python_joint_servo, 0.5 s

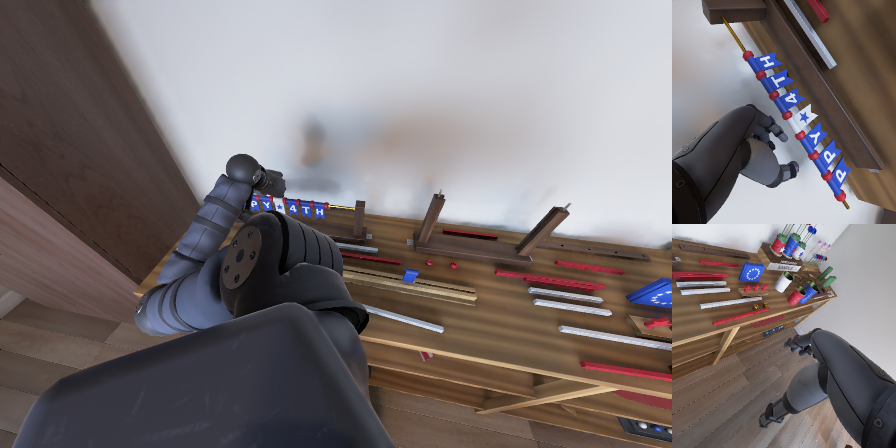R joints 72 48 -49 121 -121 102 -124, 511 -201 1177, 0 0 -100, 100 0 0, 96, tips 15 -12 123, 21 106 124, 4 106 125, -13 107 122, -28 104 102. L joints -49 19 85 123 46 -78 -72, 59 695 1040, -32 75 -58, -89 -2 46, 19, tips 15 -23 124, 15 -71 126, 7 -43 74, -10 -40 66, -22 -39 59. Torso joints 776. Base. Head 70 46. Camera 78 76 1489, 24 65 -72, 94 -34 0
right.servo_j([1.257, 0.839, -0.851, 2.113, -2.120, 1.787, -2.156])
right.gripper.move(0.096)
right.move_thumb(0.015, -0.012, 0.123)
right.move_index(0.021, 0.106, 0.124)
right.move_middle(0.004, 0.106, 0.125)
right.move_ring(-0.013, 0.107, 0.122)
right.move_little(-0.028, 0.104, 0.102)
left.servo_j([-0.853, 0.337, 1.487, 2.151, 0.794, -1.360, -1.249])
left.gripper.move(0.019)
left.move_thumb(0.015, -0.023, 0.124)
left.move_index(0.015, -0.071, 0.126)
left.move_middle(0.007, -0.043, 0.074)
left.move_ring(-0.010, -0.040, 0.066)
left.move_little(-0.022, -0.039, 0.059)
torso.move(0.776)
base.move(0.000, 0.000, 0.000)
head.move(1.222, 0.801)

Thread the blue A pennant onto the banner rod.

right.servo_j([1.260, 0.838, -0.851, 2.112, -2.118, 1.789, -2.156])
left.servo_j([-0.842, 0.320, 1.518, 2.250, 1.203, -1.543, -1.695])
left.move_little(-0.021, -0.039, 0.059)
torso.move(0.775)
head.move(1.220, 0.800)
